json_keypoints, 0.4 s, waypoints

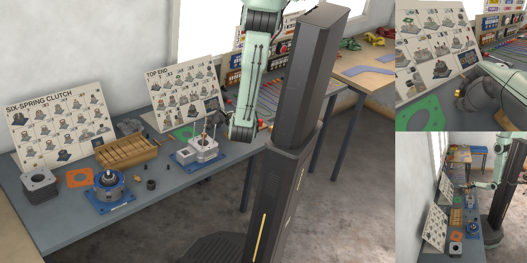R 391 -297 18, 61 24 -75, 36 -93 0, 13, tips 20 34 149, 20 80 150, 7 52 89, -13 48 80. Base. Camera -424 1201 1178, 41 -71 -58, -84 -54 8
{"arm": {"points": [317.6, -325.6, 108.9, 385.3, -282.2, 18.4, 397.1, -312.6, 18.5], "thumb": [20.0, 34.2, 149.0], "index": [20.5, 79.8, 149.8], "middle": [7.5, 51.9, 89.1], "ring": [-13.5, 48.4, 80.1]}, "base": [0.0, 0.0, 0.000]}

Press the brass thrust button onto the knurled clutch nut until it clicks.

{"arm": {"points": [317.8, -325.4, 109.1, 386.6, -284.7, 18.7, 396.3, -309.7, 18.8], "thumb": [19.6, 36.2, 147.9], "index": [20.5, 74.8, 149.9], "middle": [7.3, 52.1, 89.4], "ring": [-13.3, 48.4, 80.5]}, "base": [0.1, 0.0, 0.000]}
